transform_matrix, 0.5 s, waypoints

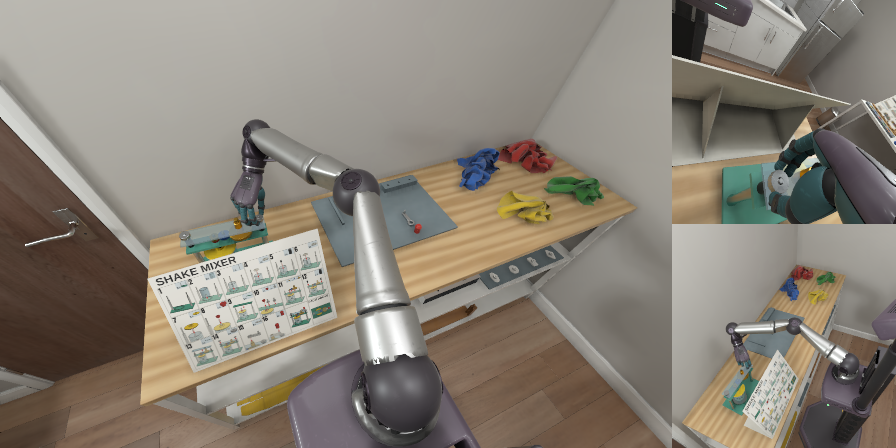R 620 136 227, 1 0 -100, -76 66 -1, 25, tips 14 28 125, 23 67 126, 6 68 125, -10 41 66, -21 39 60. Base. Camera 17 127 833, 61 -25 -75, -37 -93 0
matrix: -0.655 -0.756 0.006 0.620 -0.756 0.655 -0.003 0.136 -0.002 -0.007 -1.000 0.227; gripper: 0.025; thumb: 0.014 0.028 0.125; index: 0.023 0.067 0.126; middle: 0.006 0.068 0.125; ring: -0.010 0.041 0.066; little: -0.021 0.039 0.060
base: 0.000 0.000 0.000

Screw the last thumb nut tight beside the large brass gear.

matrix: -0.939 0.344 0.008 0.618 0.344 0.939 0.000 0.132 -0.007 0.003 -1.000 0.227; gripper: 0.005; thumb: 0.016 0.043 0.120; index: 0.023 0.058 0.123; middle: 0.006 0.060 0.122; ring: -0.010 0.041 0.061; little: -0.020 0.039 0.056
